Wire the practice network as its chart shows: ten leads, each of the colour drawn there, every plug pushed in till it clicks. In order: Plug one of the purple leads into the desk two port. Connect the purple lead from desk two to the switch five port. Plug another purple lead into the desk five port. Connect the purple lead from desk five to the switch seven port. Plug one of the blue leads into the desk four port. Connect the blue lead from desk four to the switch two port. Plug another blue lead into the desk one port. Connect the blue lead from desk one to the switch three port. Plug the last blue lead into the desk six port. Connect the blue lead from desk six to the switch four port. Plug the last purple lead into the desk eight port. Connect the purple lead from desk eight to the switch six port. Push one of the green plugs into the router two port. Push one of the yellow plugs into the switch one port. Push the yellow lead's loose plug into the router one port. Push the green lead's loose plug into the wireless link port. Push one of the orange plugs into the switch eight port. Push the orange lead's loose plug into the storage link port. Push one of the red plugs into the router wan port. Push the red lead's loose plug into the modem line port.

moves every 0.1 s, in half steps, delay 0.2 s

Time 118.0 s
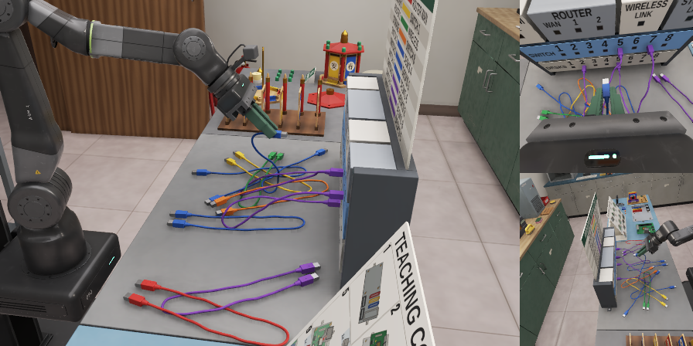C529 R507600477569572491486500401013e378535484

R539546508
R541548502
R542548497
R541546494
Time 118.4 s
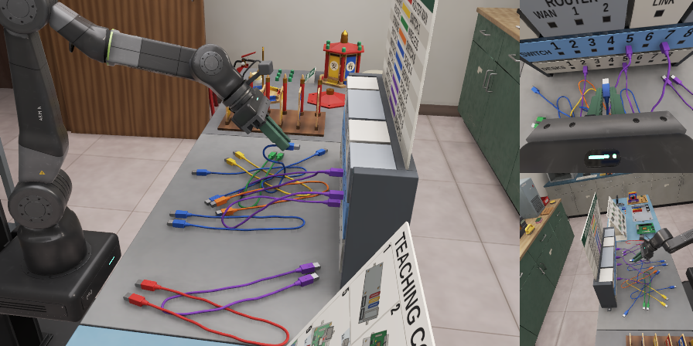C529 R515609479569572491486500401013e387536486

R539546494
R537548493
R536550491
R534548488
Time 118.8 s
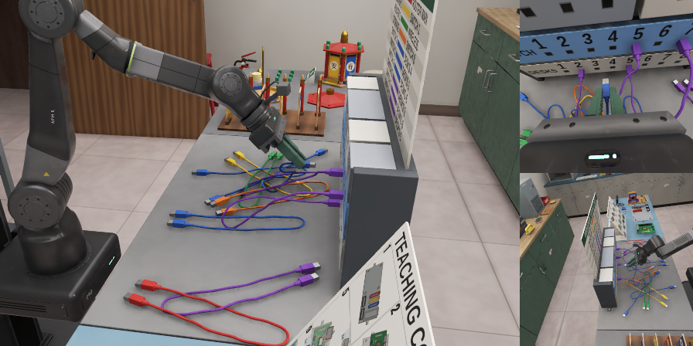C529 R524620478569572491486500401013e399539487

R530540481
R525532477
R518518478
R513508481
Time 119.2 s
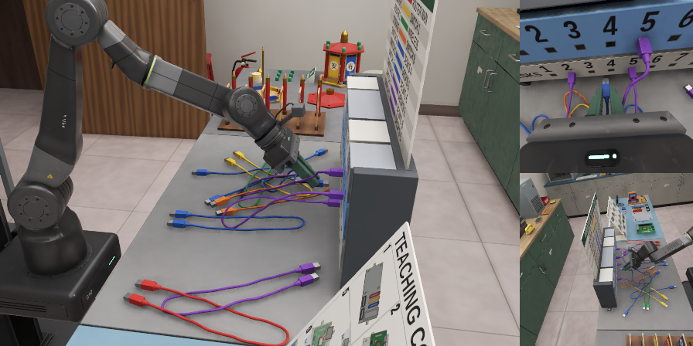C529 R532629475569572491486500401013e410542488

R505500487
hold
hold
hold
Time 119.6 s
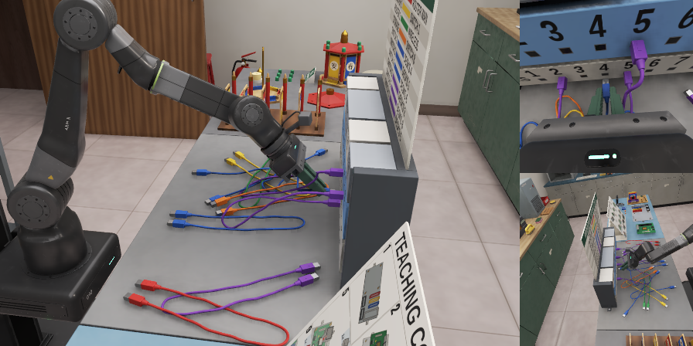C529 R534632472569572491486500401013e415544487

hold
hold
R498498501
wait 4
R500500500
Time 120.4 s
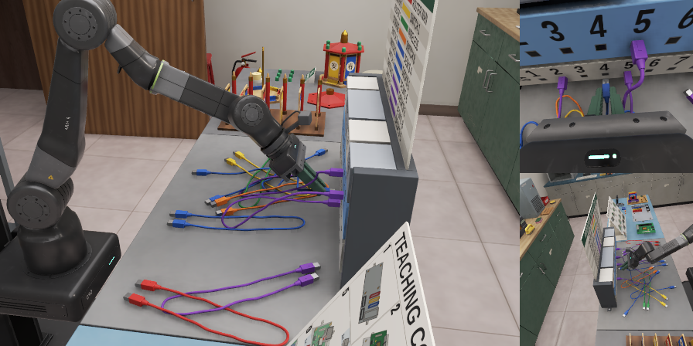C529 R534631472569572491486500401013e414544487

R506500500499500502500
R509500498
R511498499499500502500
R509498498
R509498498
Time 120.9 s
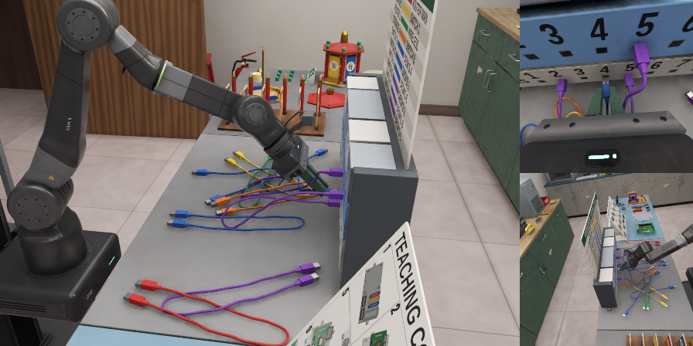C529 R536632472568573491486500401013e416544487

R509498498
R511500499
R513500497
R513500497
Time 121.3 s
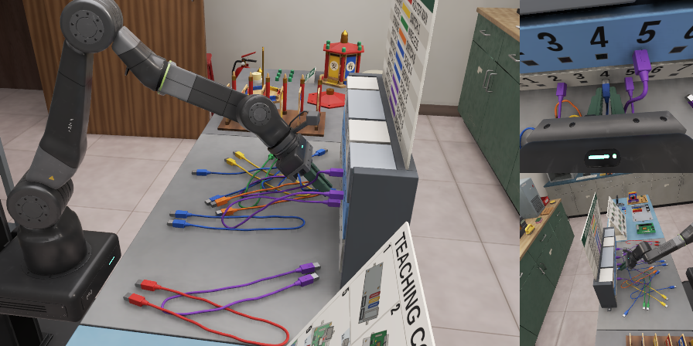C529 R538632471567573490486500401013e418545487

R513500497
R515500498
R517502498
R521502497
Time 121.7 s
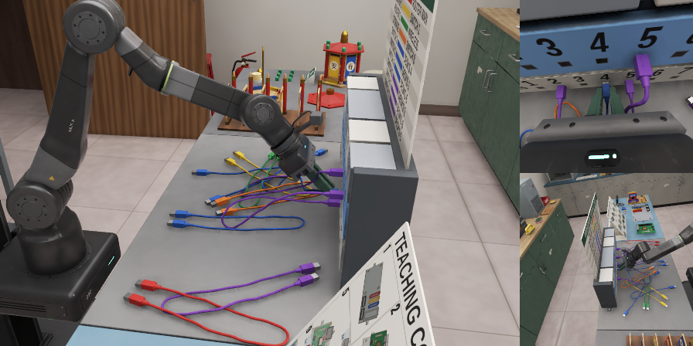C529 R539631471567574490486500401013e419546487

R519502497
R515502498
R511502499
R506500500
